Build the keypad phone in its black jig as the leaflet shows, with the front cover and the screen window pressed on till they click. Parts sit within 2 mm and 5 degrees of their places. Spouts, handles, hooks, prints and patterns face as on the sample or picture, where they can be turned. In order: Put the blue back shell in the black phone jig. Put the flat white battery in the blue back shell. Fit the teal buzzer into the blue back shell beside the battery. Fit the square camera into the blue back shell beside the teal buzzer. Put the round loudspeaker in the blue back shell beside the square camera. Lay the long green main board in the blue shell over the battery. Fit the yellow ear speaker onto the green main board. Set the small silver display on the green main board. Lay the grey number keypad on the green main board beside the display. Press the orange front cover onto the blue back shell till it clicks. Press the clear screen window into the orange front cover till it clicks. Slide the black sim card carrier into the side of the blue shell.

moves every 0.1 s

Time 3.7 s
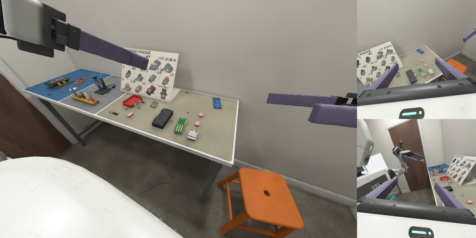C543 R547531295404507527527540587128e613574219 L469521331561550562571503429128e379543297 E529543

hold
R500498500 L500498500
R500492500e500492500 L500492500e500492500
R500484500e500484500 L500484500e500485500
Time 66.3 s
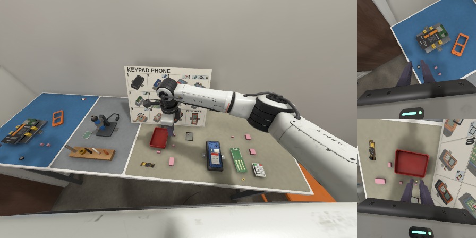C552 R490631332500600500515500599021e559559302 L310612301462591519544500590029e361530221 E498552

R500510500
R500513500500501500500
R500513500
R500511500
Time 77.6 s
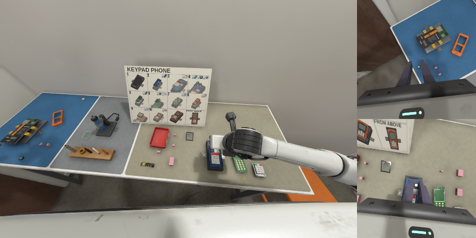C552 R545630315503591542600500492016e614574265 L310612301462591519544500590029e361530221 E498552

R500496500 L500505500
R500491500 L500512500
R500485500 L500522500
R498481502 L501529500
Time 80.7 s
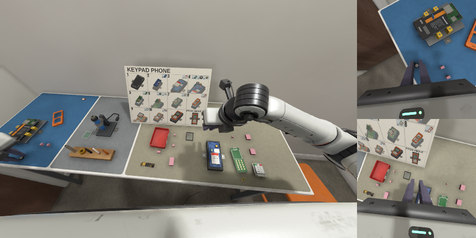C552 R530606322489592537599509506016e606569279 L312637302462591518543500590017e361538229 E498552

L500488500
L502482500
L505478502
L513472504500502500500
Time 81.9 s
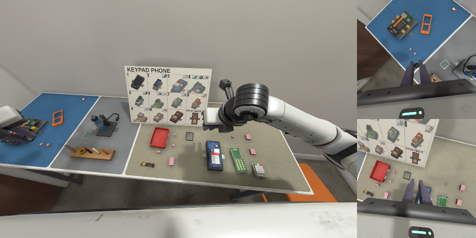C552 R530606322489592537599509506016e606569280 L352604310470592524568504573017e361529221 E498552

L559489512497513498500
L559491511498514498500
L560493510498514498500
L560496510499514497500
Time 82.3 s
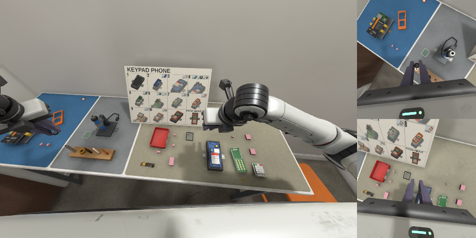C552 R530606322489592537599509506016e606569280 L378600315477594526582504557017e361535230 E498552

L561499511500515497500
L561501510501515497500e505514529
L560504509502515497500
L554507508502514497500
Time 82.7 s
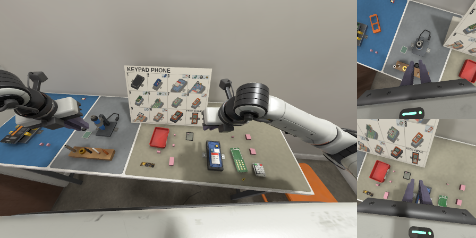C552 R530606322489592536599509506016e606568280 L405600320487594532593500537017e363542243 E498552

L548510506503512497500
L538509504503509498500
L528509502502506499500
L519508502502503499500
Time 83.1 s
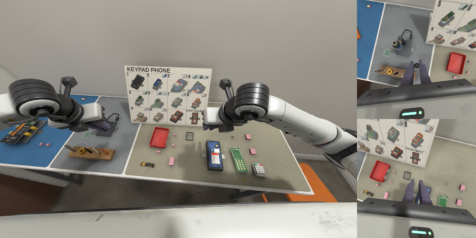C552 R530606322489592537599509506016e606568280 L423604321494593536597497523017e367548251 E498552

L512506501
L506503500500501500500
hold
hold
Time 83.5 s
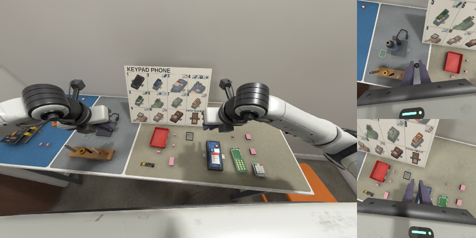C552 R530606322489592537599509506016e606568280 L426606322495593537598497521017e368550253 E498552

hold
B500500498
B500500494
B500500488
B500500482
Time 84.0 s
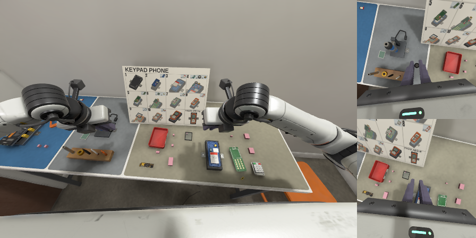C552 R530606322489592536599509506016e606568280 L426606322495593537598497521017e368550253 E498552

B500500476
B500500470
L501500500 B500500464
B500500459
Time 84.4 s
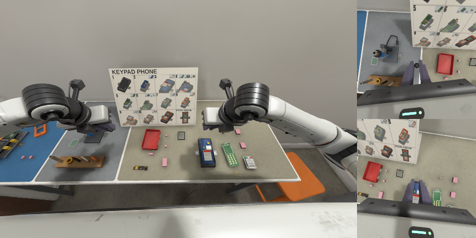C552 R530606322489592537599509506016e606568280 L426606322495593537598497521017e368550253 E498552

R501500500 B500500454
L500500501 B500500449
B500500444
L501500500 B500500439
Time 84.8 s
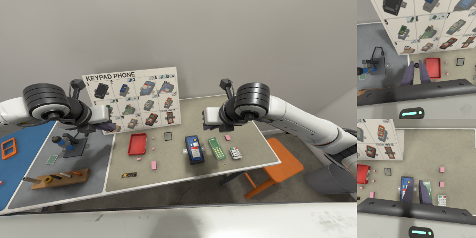C552 R530606322489592537599509506016e606568279 L426606322495593537598497521017e368550254 E498552

B500500435
B500500432
B500500429
B500500426
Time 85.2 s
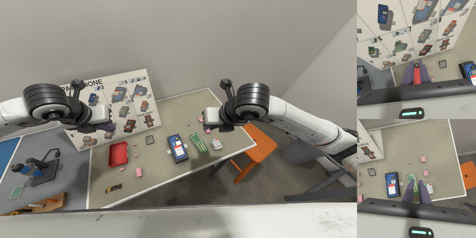C552 R530606322489592537599509506016e606568279 L426606322495593537598497521017e368550254 E498552

B500500423
B500500421
B500500419
B500500418
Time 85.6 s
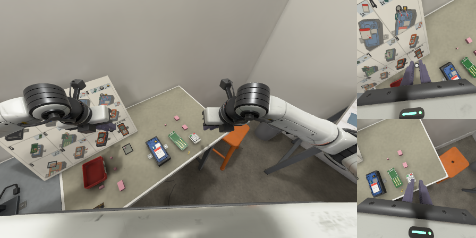C552 R530606322489592537599509506016e606568279 L426606322495593537598497521017e368550254 E498552

R501500500 B500500418
B500500418
B500500418
B500500418
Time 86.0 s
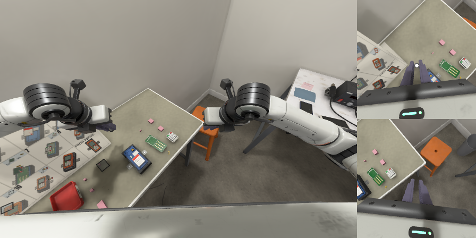C552 R531606322489592537599509506016e606568279 L426606322495593537598497521017e368550254 E498552

B500500419
B500500421
B500500424
B500500426
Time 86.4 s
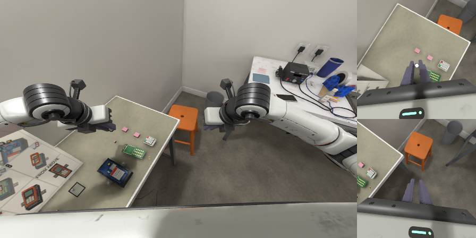C552 R531606322489592537599509506016e606568279 L426606322495593537598497521017e368550254 E498552

B500500429
B500500432
B500500436
R499500500 B500500440
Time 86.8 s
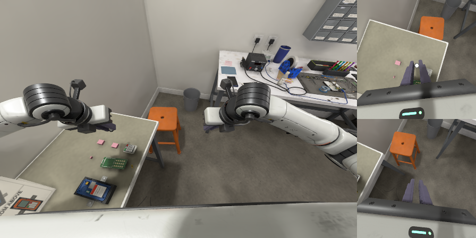C552 R531606322489592537599509506016e606568279 L426606322495593537598497521017e368550254 E498552

B500500444
B500500449
B500500454
B500500459
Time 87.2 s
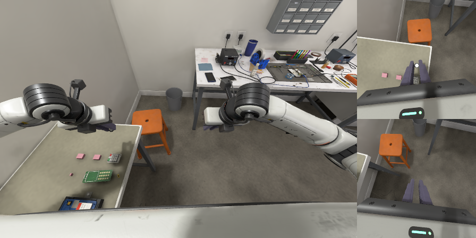C552 R530606322489592537599509506016e606568279 L426606322495593537598497521017e368550254 E498552

L499500500 B500500465
B500500471
B500500476
R499500500 B500500482
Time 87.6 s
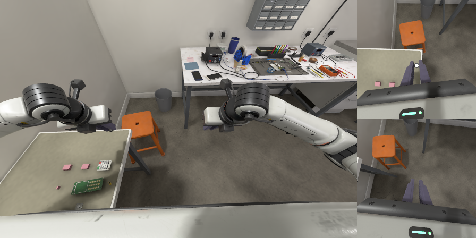C552 R530606322489592537599509506016e606568279 L426606322495593537598497521017e368550254 E498552

L499500499 B500500489
B500500495
L500500500 B495500499
B484500500
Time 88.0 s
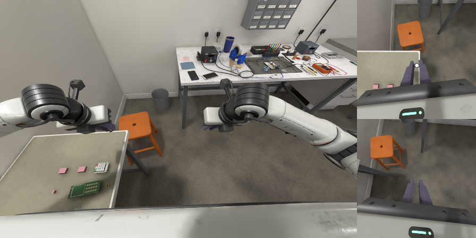C552 R530606322489593536599509506016e606568279 L426606322495593537598497521017e368550253 E498552

B470500500
B457500500
B448500500
B443500500
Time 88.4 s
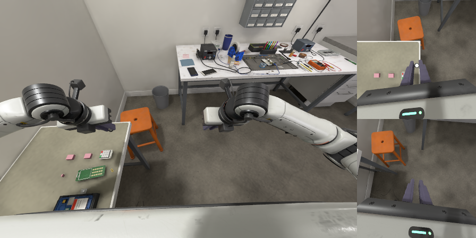C552 R530606322489593536599509506016e606568279 L426606322495593537598497521017e368550253 E498552

B442500500
B445500500
B452500499
B462500499
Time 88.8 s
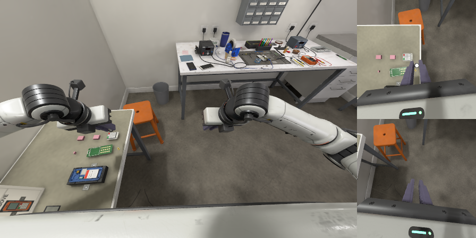C552 R530605322489592537599509506016e606569280 L426605322495593538598497521017e368550254 E498552

B475500500
B489500501
B499500505
B502500513
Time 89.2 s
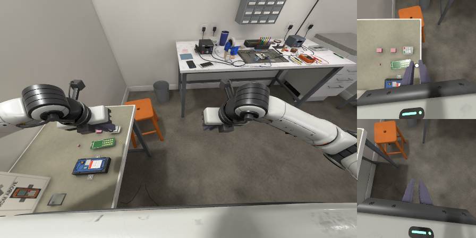C552 R530606322489592537599509506016e606568280 L426606322495593538598497521017e368550253 E498552

B501500524
B500500535
R499500500 L499500499 B500500545
B499500554
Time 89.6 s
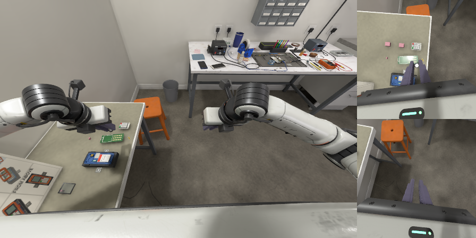C552 R530606322489592537599509506016e606569280 L426606322495593537598497521017e368550253 E498552

R499500500 B499500561
L499500499500499500500 B500500567
R499500500 B500500572
L500500500 B500500575
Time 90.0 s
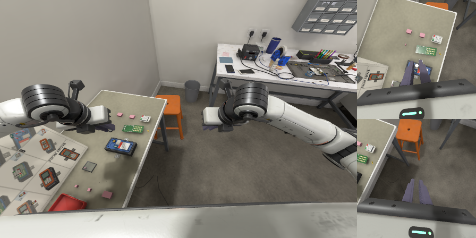C552 R530606322489593536599509506016e605569280 L426606321495593537597497522017e368550253 E498552

B500500576
B500500576
B500500574
B500500570
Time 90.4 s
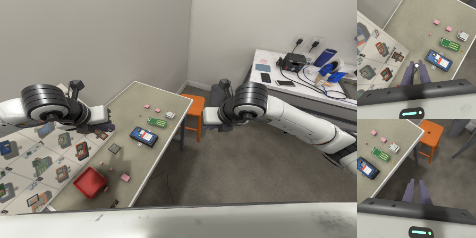C552 R530606322489593536599509506016e605569280 L426606321495593537597497522017e368550253 E498552

B500500565
B500500559
B500500551
B500500542
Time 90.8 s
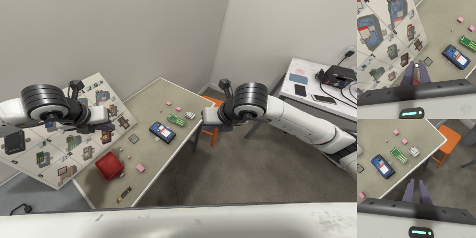C552 R530606322489593536599509506016e605569280 L426606321495593537597496522017e368550253 E498552

B500500532
R501500500 L501500501 B500500522
B500500511
R501500500
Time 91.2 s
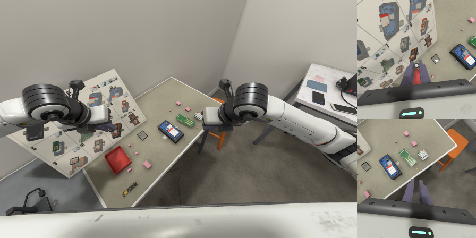C552 R530606322489593536599509506016e606569280 L426606322495593537597497522017e368550253 E498552

hold
hold
L500500500500501500500
hold
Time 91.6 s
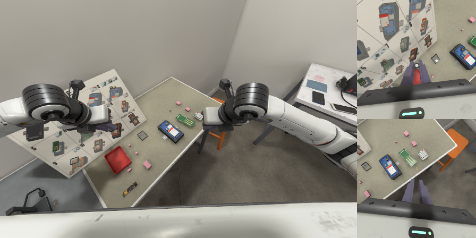C552 R530606322489592536599509506016e606569280 L426606322495593537598497522017e368550253 E498552

hold
E503500
E522500
E552500
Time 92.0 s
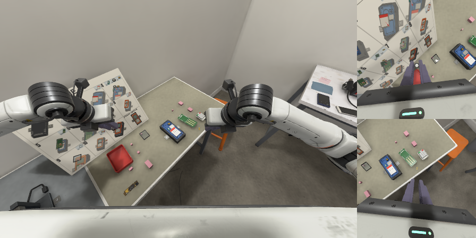C552 R535606321491592537600509501016e608569274 L431606325497593538599497516017e369550260 E501552

E582500
E598500
E593500
E567500
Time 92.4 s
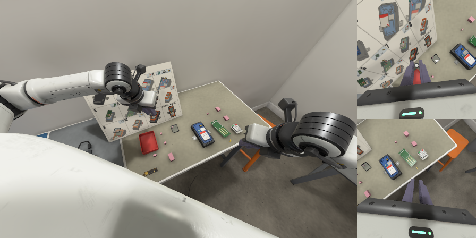C552 R566606300506592538592509463016e616569229 L472606344512593536597497477017e390550307 E524552

hold
hold
hold
hold
hold
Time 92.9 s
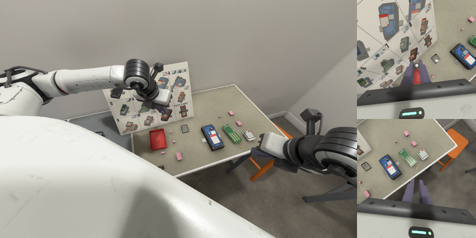C552 R572606294509592537589509455016e615569219 L481606346515593535595497469017e397550316 E528552

hold
L501500500
L505501499500502500500
L510502498499506501500
L516504497499514503500
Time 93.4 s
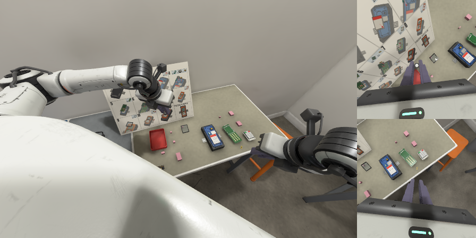C552 R572606294509592537589509455016e615569219 L485606346516593533593498462017e399551317 E528552

L522507496499522504500
L527509495499527505500
L530509494501530505500
L531510494503531504500
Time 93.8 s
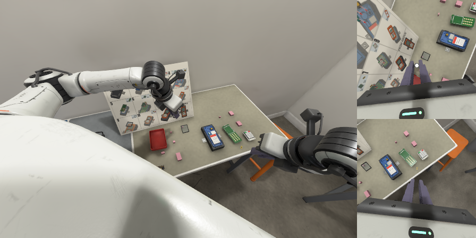C552 R571606294509592537589509455016e615569219 L497610343521594525568504427017e407554322 E528552

L531510494503532504500
L532510494503532503500
L534509494503532502500
L534508493501532502500
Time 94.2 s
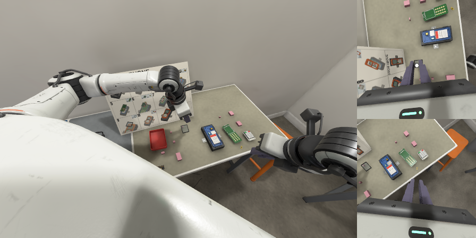C552 R572606294509592537589509455016e615569219 L512615340527595517525510404017e417557325 E528552

L534507493499532500500
L535507493497531498500
L536507493496531496500
L537507493494530494500
